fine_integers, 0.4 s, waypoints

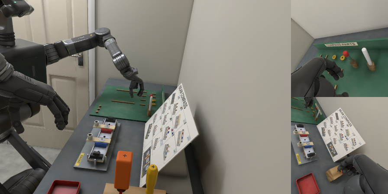R 518 -351 312, 0 0 -100, 64 77 0, 64, tips 14 7 124, 21 86 126, 4 87 125, -13 87 122, -27 89 109. L 522 328 112, 4 -7 -100, -52 -85 4, 35, tips 15 -22 124, 23 -72 125, 6 -73 125, -9 -40 66, -21 -39 59. Base. Camera 846 -651 593, -23 87 -43, 94 31 11
51837,-35064,31213,10620,29552,19,6426,1444,709,12440,2089,8615,12589,382,8656,12550,-1275,8706,12152,-2707,8897,10891,52239,32808,11151,29704,-8329,812,3545,1501,-2214,12427,2347,-7199,12546,626,-7320,12524,-934,-4024,6558,-2099,-3934,5918,0,0,0

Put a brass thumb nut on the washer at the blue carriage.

51848,-35055,31212,10618,29548,26,6403,1469,666,12426,2090,8596,12590,382,8667,12548,-1278,8720,12148,-2748,8904,10896,59956,42807,10407,28666,-11536,1461,3682,1501,-2114,12427,2347,-7299,12546,627,-7266,12526,-1036,-4022,6567,-2097,-3930,6029,0,-6,0
